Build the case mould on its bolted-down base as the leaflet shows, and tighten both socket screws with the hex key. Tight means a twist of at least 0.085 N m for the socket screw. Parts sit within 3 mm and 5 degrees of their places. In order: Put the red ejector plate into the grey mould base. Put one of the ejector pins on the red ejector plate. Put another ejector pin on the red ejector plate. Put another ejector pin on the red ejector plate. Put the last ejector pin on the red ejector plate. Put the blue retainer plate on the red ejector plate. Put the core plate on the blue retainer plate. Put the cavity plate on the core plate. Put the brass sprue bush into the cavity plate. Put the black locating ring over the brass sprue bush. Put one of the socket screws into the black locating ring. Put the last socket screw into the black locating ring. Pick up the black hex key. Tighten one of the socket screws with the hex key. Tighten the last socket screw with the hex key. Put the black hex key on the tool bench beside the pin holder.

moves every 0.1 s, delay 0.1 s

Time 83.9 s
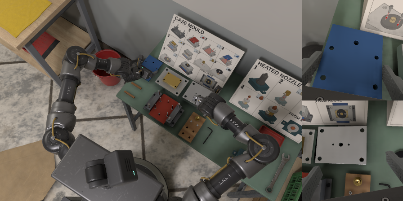C568 R566796366517587546594500465110e593720291 L492832436542570558581500442101e409747400

L505474489e503481500
L508465478e506475499
L511459469
L513459464
L516464458
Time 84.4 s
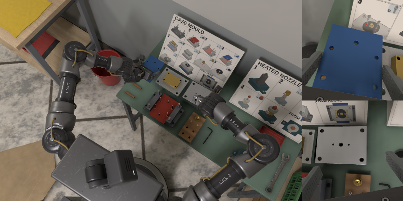C568 R566795366517587546594500465110e593720291 L496817427542570558581500442101e412737400

L518472453
L520483449
R499500500 L520490448e556484484
R495501502498501501500 L520496446e564484477
R489502505495503503500 L521498446e571476466
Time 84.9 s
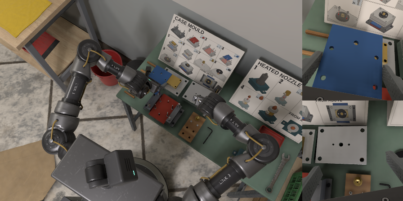C568 R566796367517587546594500465110e593720291 L504807405542570558581500442101e431727395

R478503510490506505500e476492527 L520499445e575467453
R467505514486507508500e463487537 L519499447e572465443
R458506518482509509500e450484544 L517499451e560477445
R453506520480510510500e440488547 L515499456
R451506522479511511500e433493545 L510502468500500500500
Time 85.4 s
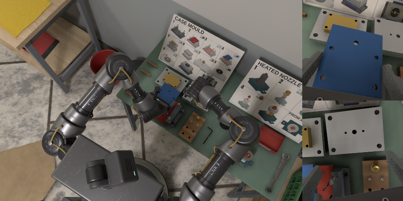C568 R551798373510597523589502453110e578715306 L515807375542569558581500442101e465713372

R453507521481510510500e433504541 L506506481
R459512517486507507500 L503509491
R468516511492504504500 L501509497
R480515506497502502500
R488511503 L501501499
